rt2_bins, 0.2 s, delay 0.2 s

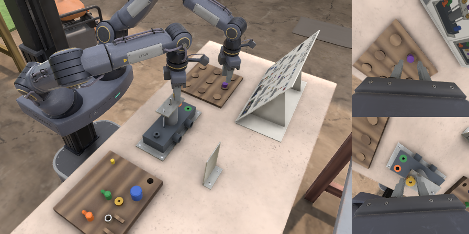R 509 38 150, 0 0 -100, 62 -78 0, 32. L 580 320 71, 0 0 -100, 71 -70 0, 37. Base. Camera 890 -570 806, -36 57 -73, 84 54 1

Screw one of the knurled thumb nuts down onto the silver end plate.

0 128 128 128 128 128 128 224 128 128 128 128 128 128 169 128 128 128
